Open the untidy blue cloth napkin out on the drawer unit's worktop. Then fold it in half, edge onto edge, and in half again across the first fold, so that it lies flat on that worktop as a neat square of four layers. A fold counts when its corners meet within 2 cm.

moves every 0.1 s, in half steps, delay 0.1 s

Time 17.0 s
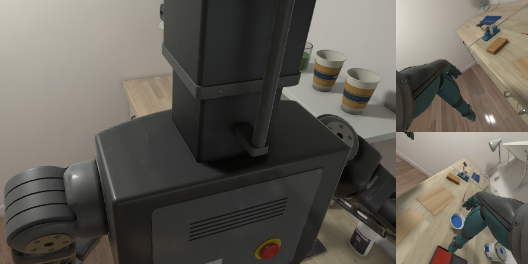C535 R567696451500600499463500593096t515488623i521606624m504606625r487607622e626640354 L467697461499600500537500407096t515512623i521394624m504394625r487393622e428675364

hold
R500496500 L500496500
R500488500e500488500 L500488500e500488500
R500476500e500474500 L500476500e500474500
R500464500e500462500 L500464500e500462500
R500454500e500458500 L500454500e500458500
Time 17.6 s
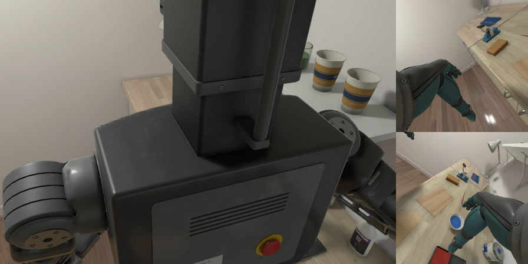C535 R567692451500600499463500593096t515488623i521606624m504606625r487607622e626637354 L467693461499600500537500407096t515512623i521394624m504394625r487393622e428672365

R500444500e502454501 L500444500e501456503
R500448500e502454501 L499448502e501456503
R500456500e500456500 L500456500e500456500
R500460500e500458500 L500460500e500456500
R500458500e500458500 L500458500e500456500
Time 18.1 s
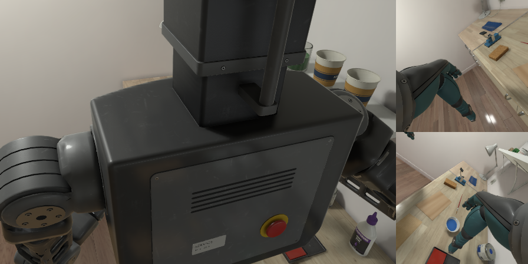C535 R567680451500600499463501593096t515488623i521606624m504606625r487607622e626626354 L467681461499600500537500407096t515512623i521394624m504394625r487393622e429661365

R500456500e500458500 L500456500e500456500
R500454500e500456500 L500454500e500456500
R500458500e500458500 L500458500e500456500
R500460500e500458500 L500460500e500458500
R500460500e500458500 L500460500e500458500
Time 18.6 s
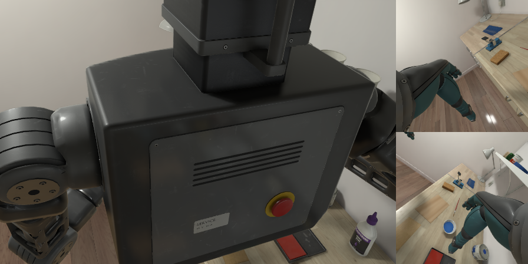C535 R567668451500600499463501593096t515488623i521606624m504606625r487607622e626615354 L467669461499600500537500407096t515512623i521394624m504394625r487393622e429650365

R500458500e500458500 L500458500e500458500
R500458500e500458500 L500458500e500458500
R500460500e500458500 L500460500e500458500
R500458500e500458500 L500458500e500458500
R500460500e500458500 L500460500e501458498
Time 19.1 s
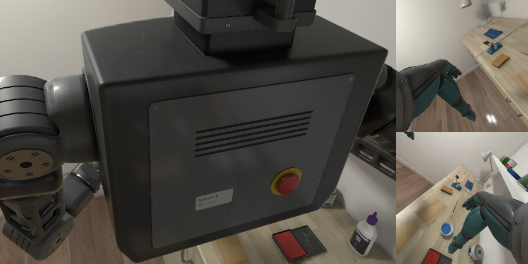C535 R567658451500600499463500593096t515488623i521606624m504606625r487607622e626604354 L467659461499600500537500407096t515512623i521394624m504394625r487393622e428639365

R500468500e497460501 L500468500e500458496
R500482500e497472501 L500482500e500470496
hold
hold
hold
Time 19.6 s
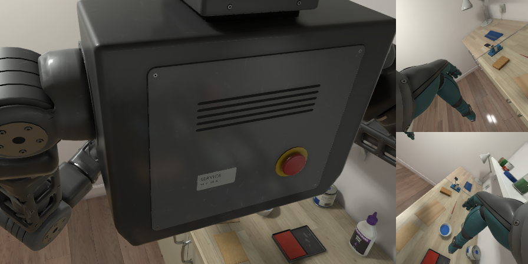C535 R567652451500600499463501593096t515488623i521606624m504606625r487607622e626596354 L467653461499600500537500407096t515512623i521394624m504394625r487393622e429630364

hold
hold
R493510496496502498500t500502501i500499500m500499500r500499500 Lt500491501i500509501m500509500r500510500
R481522488491506496500t500509502i500495501m500497500r500495500 Lt500489501i500512501m500512500r500512500
R464536473482510491500t500504501i500498501m500498500 Lt500487501i500514501m500512500r500512500
R452546462475514487500t500517504i500490503m500492501r500493500 Lt500488500i500511500m500512500r500512500
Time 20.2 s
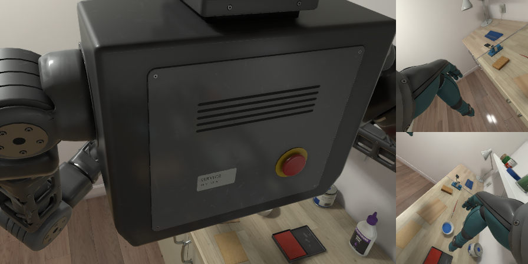C535 R565655449502600495466505594095t515493624i521602625m504605625r488603622e625598355 L467653461499600500537500407084t515503624i521405626m504403625r488403622e429631364

R443552458472518484500t500502500i500495500m500495500r500496500 Lt500488500i500511500m500512500r500512500
R438554458471518483500t500502499m500496500r500495500 Lt500488500i500510500m500512500r500512500
R436552459471518483500t500496498m500496499r500495500 Lt500488500i500511500m500512500r500512500
R437550460470518485500t500504499i500498500m500496500r500495500 Lt500489500i500512500m500512500r500512500
R437548461470518485500t500503499i500495500m500495500r500495500 Lt500491500i500505500m500505500r500505500
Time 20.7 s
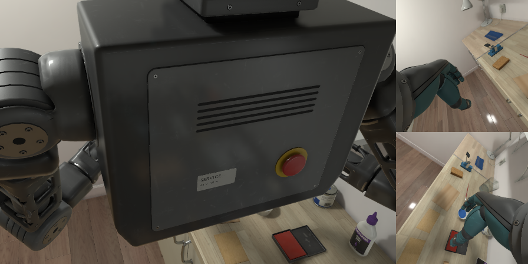C535 R550668438513594469483533593084t515498625i521597625m504597625r488595622e614615365 L467653461499600500537500407048t515485625i521422626m504421625r488422622e429631364

R438544462471518486500t500508499i500495500m500495500r500495500 Lt500498500i500505500m500505500r500504500
R443534467484514496500t500503500i500496500m500495500r500495500 Lt500498500i500502500r500502500
R451528469499512511500t500504500i500495500m500495500r500495500 Lt500495499i500506499m500503499
R460526469512510521500t500505500i500495500m500495500r500495500 Lt500498500i500501500m500501500
R462524470518510527500t500504500i500496500m500495500r500495500
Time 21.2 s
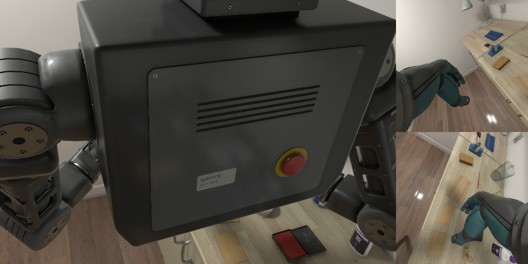C535 R535678428509589455496546589069t515505625i521589626m504590625r488588622e598626368 L467653461499600500537500407033t515477624i521430625m504429625r488428622e429631364

R462520472523510530500t500504500i500495500m500495500r500495500 Li500498500
R460518473523510530500t500504500i500495500m500495500r500495500
R460516473522508531500t500504500i500495500m500495500r500495500
R460516473522508531500t500504500i500495500m500495500r500495500
R460516473523510530500t500504500i500495500m500495500r500495500
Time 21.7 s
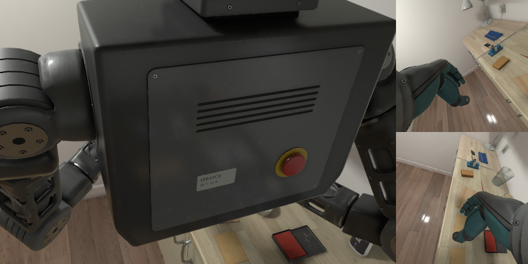C535 R523683422482595473494526596055t515512624i521582625m504582625r488580622e600619352 L467653461499600500537500407034t515478625i521429625m504428625r488428622e429631364

R457516474523510530500t500509500i500495500m500495500r500495500
R457514474524510532500t500504500i500495500m500495500r500495500e480472445
R459514475523510530500t500504500i500495500m500495500r500495500e479476453 L500500500
R463510479519508525500t500504500i500495500m500495500e481484466
R470506485514506521500i500496500m500496500e482490478
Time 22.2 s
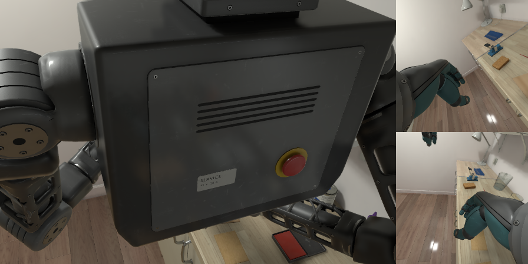C535 R512686416456590495499505600040t515519625i521574625m504574625r488572622e597612338 L467653461499600500537500407034t515478625i521429625m504428625r488428622e429631364

R484504492t500507498i500495499m500498499e490494488
Rt501517496i500490498m500495499e496498496
R499500502502500501500t499500500i500501500m500499500
R502500501i500503501
Rt499491502
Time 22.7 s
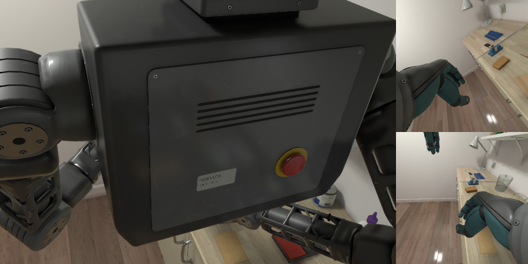C535 R508687415450587501501500600024t515529623i521567625m504569625r488571622e594610334 L467653461499600500537500407034t515478625i521429625m504428625r488428622e428631364

hold
L504508502500502500500
L511532501498510499500e514508485
L522562500498520499500e532516467
L532590494499528497500e547522452
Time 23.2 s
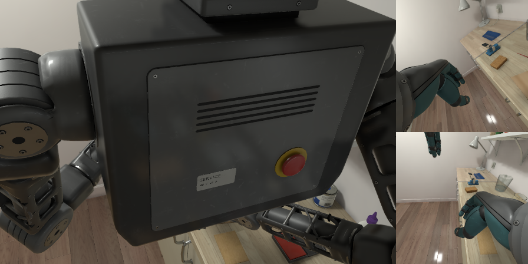C535 R508687415450587501501500600032t515523624i521570626m504570625r488571622e594610334 L468657461499600499532499405034t515478625i521429625m504428625r488428622e429631363

L540610487501532498500e555522440
L541618476501532498500e559518436
L541612467503530499500e557514439
L536596464503526499500e548508446
L526568471502518501500e533504461
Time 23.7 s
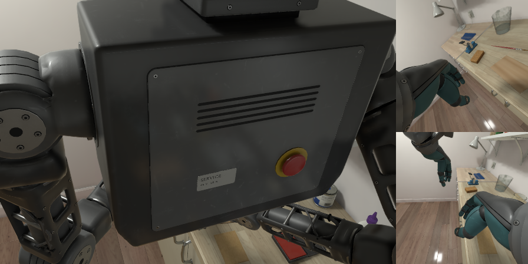C535 R508687415450587501501500600032t515523624i521570626m504570625r488571622e594610334 L478685456500600499505499400034t515478625i521429625m504428625r488428622e443636349

L515534483502510501500e519502480
hold
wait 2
L500500500
B501500499
B504500497
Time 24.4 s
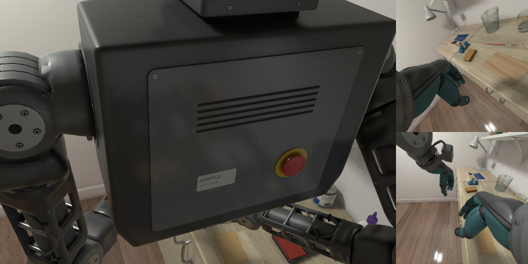C535 R508687415450587501501500600032t515523624i521570626m504570625r488571622e594610334 L481692453500600500499500400034t515478625i521429625m504428625r488428622e448637344

B508500493
B513500489
B517500484
B522500480
B527501476
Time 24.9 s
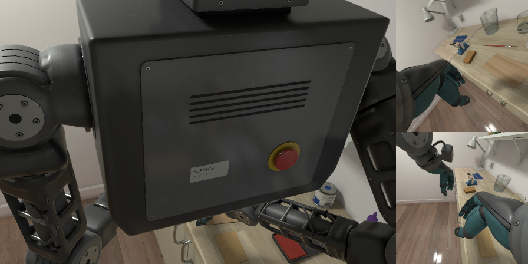C535 R509687419450587502504500600032t515523624i521570626m504570625r488571622e592610336 L482692458500600500496500400034t515478625i521429625m504428625r488428622e446637350

B532502473
B536502469
B541503465
B545504462
B550506459
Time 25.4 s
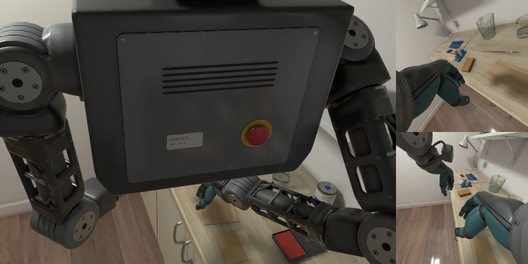C535 R509687435451587507514500599032t515523624i521570626m504570625r488571622e583610343 L487692476500600500486500401034t515478625i521429625m504428625r488428622e439637373

B553509456
L499500502 B557511453
B561513451
B564516449
B566520447
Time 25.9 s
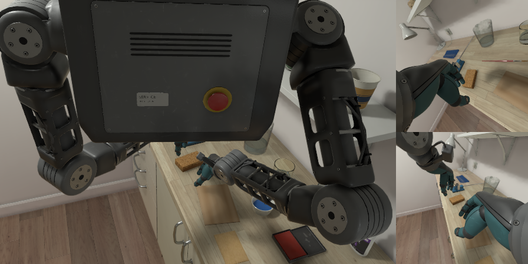C535 R509687460452587515530500595032t515523624i521570626m504570625r488571622e567610357 L493692504500600500470500405034t515478625i521429625m504428625r488428622e429637409

B567523445
B568526444
B569530443
B570534442
B569537441
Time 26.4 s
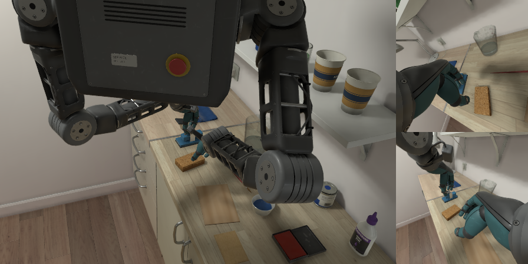C535 R506687490456587524548500588032t515523624i521570626m504570625r488571622e543610378 L500692536500600500452500413034t515478625i521429625m504428625r488428622e419637456

B567539441
B565542442
B563545442
B560547443
B557548444
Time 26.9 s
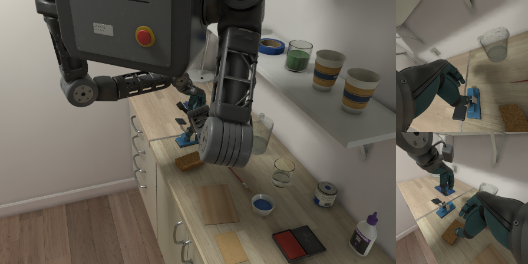C535 R502687520462586533566500575032t515523624i521570626m504570625r488571622e515610403 L506692567500600500434500425034t515478625i521429625m504428625r488428622e410637506

B553548445
B549548447
B544548449
B540548451
B536546453
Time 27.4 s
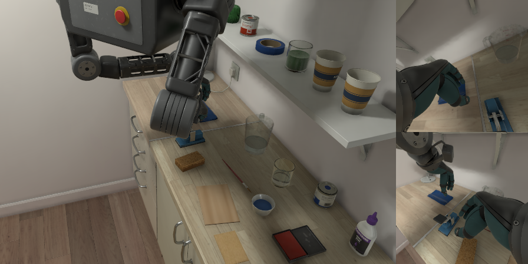C535 R498687546470587540579500561032t515523624i521570626m504570625r488571622e487610429 L510692591500600500421500439034t515478625i521429625m504428625r488428622e404637550

B533543456
B529541459
B525539462
B521536465
B518532469
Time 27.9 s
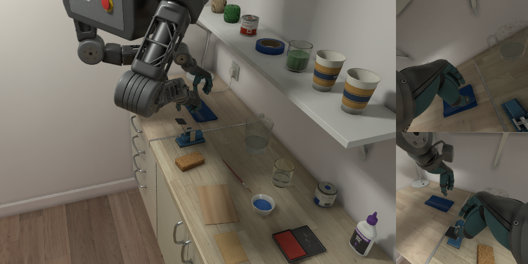C535 R493687564476586544588500548032t515523624i521570626m504570625r488571622e464610450 L512692607500600500412500452034t515478625i521429625m504428625r488428622e401637582

B515528473
B512524477
B510520480
B508516484
B505512488
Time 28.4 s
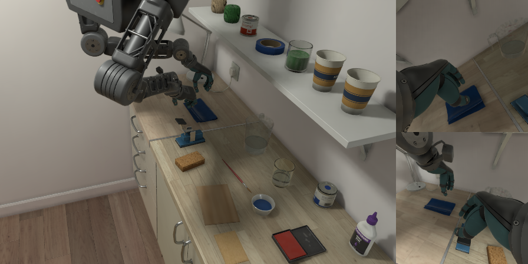C535 R490687574480587546592500539032t515523624i521570626m504570625r488571622e450610463 L513692614500600500408500461034t515478625i521429625m504428625r488428622e400637601

B503508493
hold
hold
hold
hold
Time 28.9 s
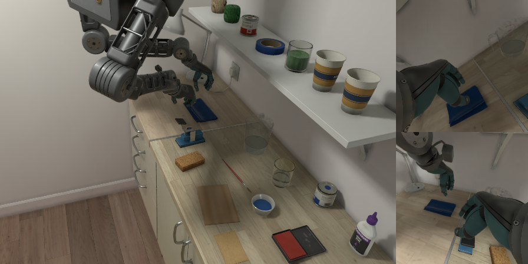C535 R489687576482587547593500537032t515523624i521570626m504570625r488571622e447610466 L513692616500600500407500463034t515478625i521429625m504428625r488428622e400637605

hold
L500512500e501500507
L502526501e504500518
L504550504500498500500e510498534
L505572507500496500500e518496540
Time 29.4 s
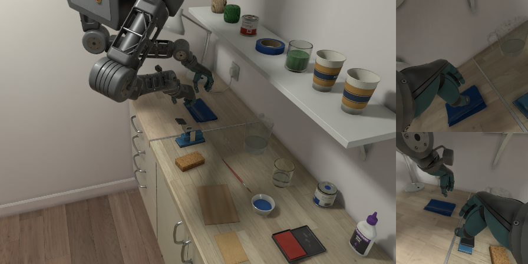C535 R489687576482587547593500537032t515523624i521570626m504570625r488571622e447610466 L514694616500600500407500463034t515478625i521429625m504428625r488428622e400637607

L506592510500496500500e526496524
L506598510500496500500e534496504
L507594508
L507584508500496500500
L504562506
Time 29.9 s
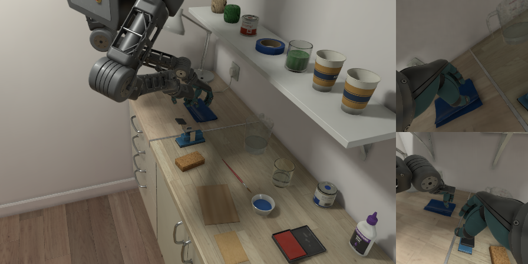C535 R489687576482587547593500537032t515523624i521570626m504570625r488571622e447610466 L515717618500600500408500460034t515478625i521429625m504428625r488428622e408636611

L504538502
L501516503501500498500
hold
hold
hold
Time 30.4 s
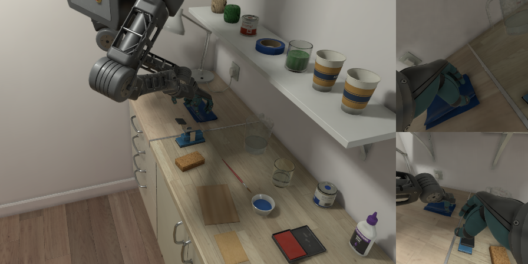C535 R489687576482587547593500537032t515523624i521570626m504570625r488571622e447610466 L516726619500600500409500459034t515478625i521429625m504428625r488428622e414635610

L501508498
L499518497e512496508
L499528497e519494516
L498532499e523492516
L499530497e522494509
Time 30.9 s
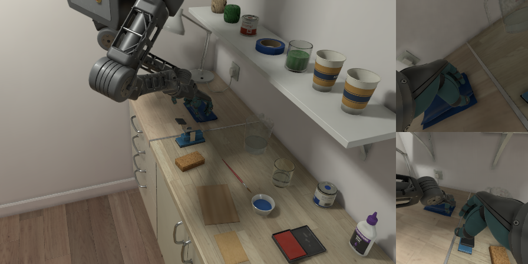C535 R489687576482587547593500537032t515523624i521570626m504570625r488571622e447610466 L516729619500600500409500459034t515478625i521429625m504428625r488428622e416634611

L499522497e520494505
hold
L499504502
hold
Lt500494500i500504500m500505500r500505500
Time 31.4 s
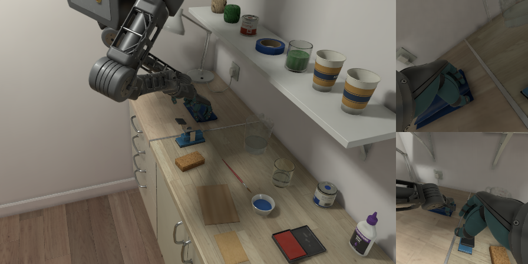C535 R489687576482587547593500537032t515523624i521570626m504570625r488571622e447610466 L516734619500600500409500459034t515478625i521429625m504428625r488428622e420633612

hold
Li500504500m500505500r500505500
L500500500t500495500i500504500m500505500r500505500
Lt500495500i500504500m500505500r500505500
Li500504500m500505500r500505500
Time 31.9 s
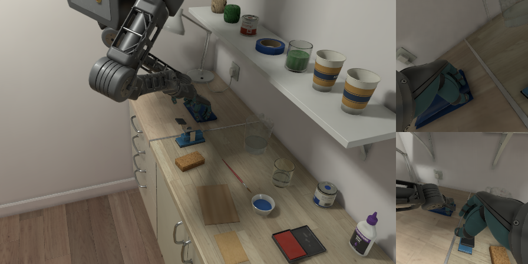C535 R489687576482587547593500537032t515523624i521570626m504570625r488571622e447610466 L516734619500600500409500459023t515472625i521433625m504434625r488434622e420633612

Lt500495500i500505500m500505500r500505500
Lt500495500i500505500m500505500r500505500
Lt500495500i500505500m500506500r500505500
Lt500495500i500505500m500506500r500505500
Lt500495500i500505500m500506500r500505500
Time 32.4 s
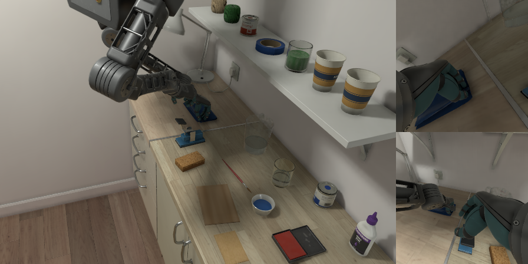C535 R489687576482587547593500537032t515523624i521570626m504570625r488571622e447610466 L516734619500600500409500459008t515464625i521440625m504442626r488442622e420633612

Lt500495500i500505500m500506500r500506500
Lt500494500i500505500m500506500r500506500
Lt500492499i500506500m500507499r500506500
Lt500492499i500507499
Lt500496498i500508498
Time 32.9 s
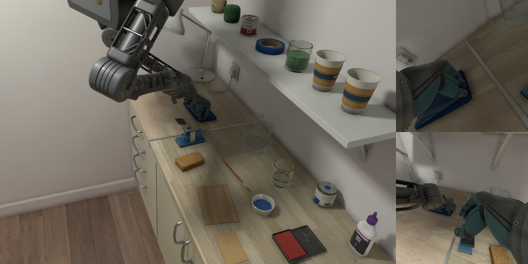C535 R489687576482587547593500537032t515523624i521570626m504570625r488571622e447610466 L516734619500600500409500459000t515462626i521446626m504449627r487450622e420633612

Lt500490497i499506498
Lt501484495i499507497m501506497
Lt501480494i499508497m501506497r500501500
hold
hold
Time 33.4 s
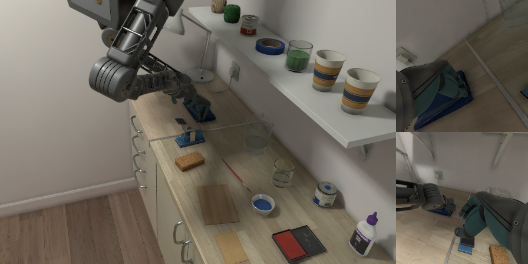C535 R489687576482587547593500537032t515523624i521570626m504570625r488571622e447610466 L516734619500600500409500459000t515463626i521449626m504451627r487453622e420633612

hold
L497488501501500498500
L496474504502500496500
L489458508504500493500
L488442510504500491500
L483436512504500488500
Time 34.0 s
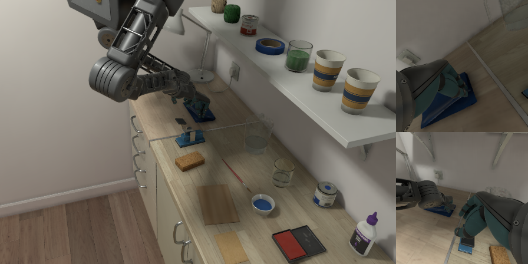C535 R489687576482587547593500537032t515523624i521570626m504570625r488571622e447610466 L515729620503600502409503459000t515462626i521449626m504451627r488453622e414634614

L482436513504500488500
L478438513505500489500
L476436517504502491500
L469434522504506493500e439492541
L461430529502508496500
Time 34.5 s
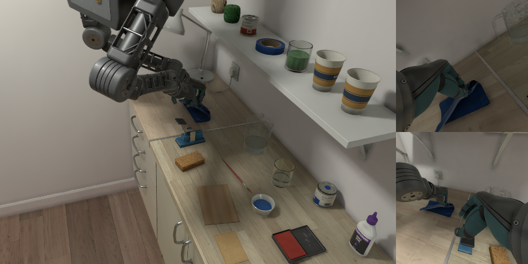C535 R489687576481587547593500537032t515523624i521570626m504570625r488571622e447610466 L510712623512599505409513460000t515462626i521449626m504451627r488453622e397635618

L453430530501510498500
L452430529499510497500
L451432531500510496500
L450434533502510496500
L448434532501512498500
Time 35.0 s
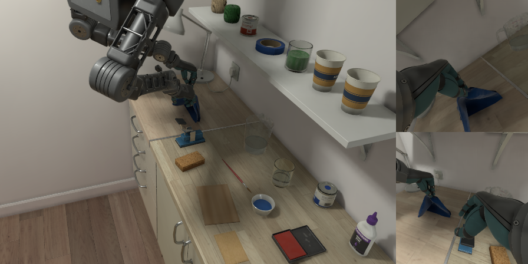C535 R489687576481587547593500537032t515523624i521570626m504570625r488571622e447610466 L499694631516599505407517467000t515462626i521449626m504451627r488453622e380630632

L449432535501512498500
L449432535502510496500e444444563
L448436532500510496500e445438560
L448444532499512497500
L449452530501514498500
